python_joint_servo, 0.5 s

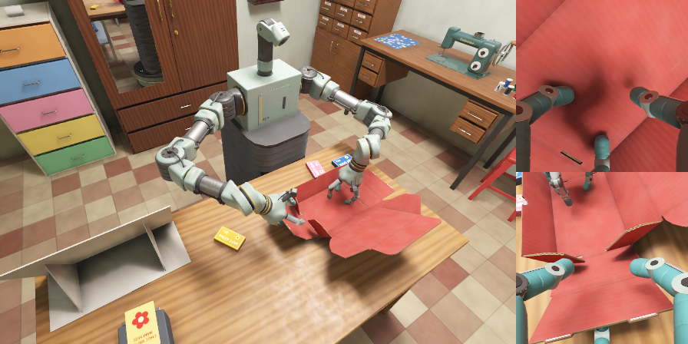R joints 92 56 -91 88 -74 77 -130, 539 -222 114, 8 69 -72, 70 -55 -45, 68, tips 0 -41 146, 36 21 147, -37 21 146. L joints 79 25 -75 91 -124 106 -72, 513 43 24, -5 -26 -96, -22 -94 26, 67, tips 0 41 146, 36 -21 147, -36 -21 146. Torso joints 224. Base. Camera 941 -612 876, -59 37 -71, 53 85 1
right.servo_j([1.612, 0.985, -1.582, 1.543, -1.294, 1.350, -2.277])
right.gripper.move(0.068)
right.move_thumb(0.000, -0.041, 0.146)
right.move_index(0.036, 0.021, 0.147)
right.move_middle(-0.037, 0.021, 0.146)
left.servo_j([1.375, 0.428, -1.318, 1.593, -2.173, 1.848, -1.248])
left.gripper.move(0.067)
left.move_thumb(0.000, 0.041, 0.146)
left.move_index(0.036, -0.021, 0.147)
left.move_middle(-0.036, -0.021, 0.146)
torso.move(0.224)
base.move(0.000, 0.000, 0.000)

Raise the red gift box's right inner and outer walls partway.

right.servo_j([1.672, 0.828, -1.538, 1.627, -1.336, 1.243, -1.934])
right.gripper.move(0.066)
right.move_thumb(0.000, -0.042, 0.147)
right.move_index(0.036, 0.020, 0.146)
right.move_middle(-0.034, 0.019, 0.146)
left.servo_j([1.344, 0.433, -1.317, 1.590, -2.175, 1.824, -1.253])
left.gripper.move(0.075)
left.move_thumb(0.000, 0.042, 0.146)
left.move_index(0.035, -0.024, 0.148)
left.move_middle(-0.040, -0.033, 0.149)
